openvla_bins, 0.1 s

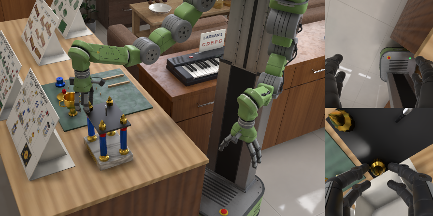R -320 -8 1693, -4 81 58, -8 58 -81, 33, tips 18 -24 147, 18 24 147, -18 24 146, -18 -24 147. L 302 181 1593, -4 81 58, -78 -39 49, 126, tips 18 74 147, 18 -74 147, -18 -74 147, -18 74 147. Base. Camera 1956, 4 -82 -58

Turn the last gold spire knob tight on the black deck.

129 129 126 129 92 101 66 128 128 128 128 128 128 128 128 128 128 128 128 128 128 128 128 128 128 255 128 128 128 128 128 128 128 128 128 128 128 128 128 128 128
